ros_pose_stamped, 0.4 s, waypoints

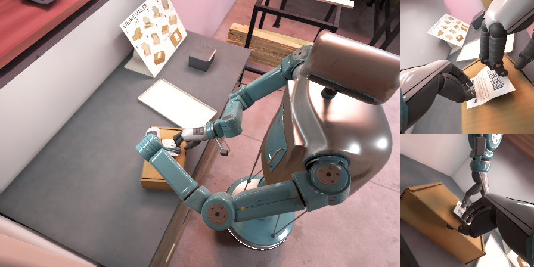R 482 41 103, 37 1 -93, 92 9 37, 16, tips 15 31 125, 21 62 125, 4 62 125. L 585 49 96, 1 -6 -100, -33 94 -7, 12, tips 15 -34 125, 21 -60 126, 4 -61 126. Base. Camera 397 540 957, 2 -56 -83, -99 -12 5
right_pose: {position: {x: 0.4824, y: 0.0405, z: 0.1034}, orientation: {x: 0.662, y: 0.725, z: 0.131, w: 0.137}}
right_gripper: {position: 0.0157}
right_thumb: {thumb_x: 0.0152, thumb_y: 0.0313, thumb_z: 0.1248}
right_index: {index_x: 0.0215, index_y: 0.0620, index_z: 0.1253}
right_middle: {middle_x: 0.0043, middle_y: 0.0621, middle_z: 0.1252}
left_pose: {position: {x: 0.5854, y: 0.0490, z: 0.0960}, orientation: {x: -0.167, y: 0.985, z: -0.033, w: 0.001}}
left_gripper: {position: 0.0118}
left_thumb: {thumb_x: 0.0153, thumb_y: -0.0338, thumb_z: 0.1248}
left_index: {index_x: 0.0210, index_y: -0.0604, index_z: 0.1256}
left_middle: {middle_x: 0.0039, middle_y: -0.0608, middle_z: 0.1256}
base: {forward: 0.0000, left: 0.0000, turn_left: 0.000}

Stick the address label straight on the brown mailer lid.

right_pose: {position: {x: 0.5170, y: 0.0421, z: 0.1178}, orientation: {x: 0.672, y: 0.731, z: 0.078, w: 0.083}}
right_gripper: {position: 0.0101}
right_thumb: {thumb_x: 0.0152, thumb_y: 0.0338, thumb_z: 0.1246}
right_index: {index_x: 0.0215, index_y: 0.0609, index_z: 0.1253}
right_middle: {middle_x: 0.0043, middle_y: 0.0611, middle_z: 0.1252}
left_pose: {position: {x: 0.5823, y: 0.0711, z: 0.1250}, orientation: {x: -0.199, y: 0.980, z: -0.030, w: 0.002}}
left_gripper: {position: 0.0474}
left_thumb: {thumb_x: 0.0121, thumb_y: -0.0086, thumb_z: 0.1236}
left_index: {index_x: 0.0210, index_y: -0.0762, index_z: 0.1256}
left_middle: {middle_x: 0.0039, middle_y: -0.0757, middle_z: 0.1255}
base: {forward: 0.0001, left: 0.0000, turn_left: 0.000}
